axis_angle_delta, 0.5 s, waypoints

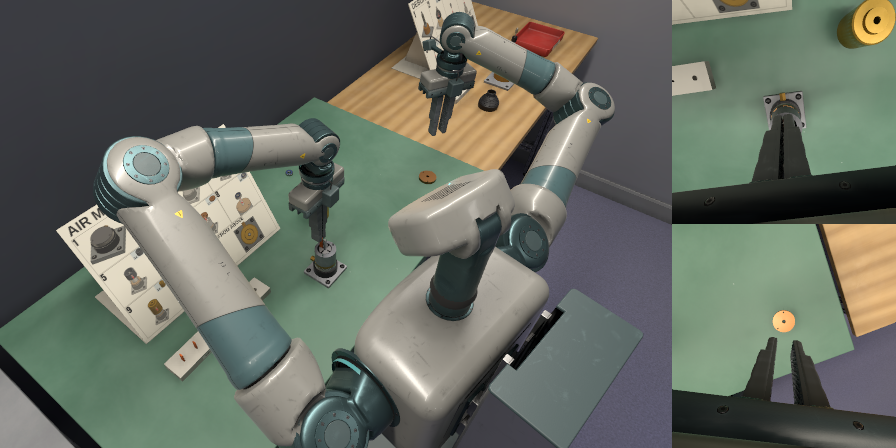R 443 -519 1036, 0 0 -100, -37 -93 0, 19. L 424 -77 983, 0 0 -100, 17 -98 0, 2. Camera -106 389 1802, 48 -47 -74, -69 -72 1

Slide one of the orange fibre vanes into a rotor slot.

right position: 0.0 0.0 0.0
left position: 0.0 0.0 -1.4; rotation: -0.62 -0.61 0.49 0.1; gripper: 0.0
